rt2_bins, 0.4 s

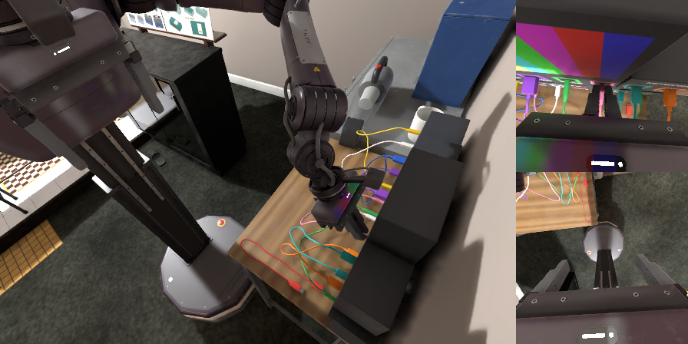R 309 -4 495, 0 0 -100, 0 -100 0, 110. L 596 192 186, 55 2 -83, 4 -100 0, 8. Base. Camera 627 -61 676, -49 41 -77, 77 61 -16

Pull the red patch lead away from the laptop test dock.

0 128 128 128 128 128 128 0 128 128 128 128 128 128 212 128 128 128
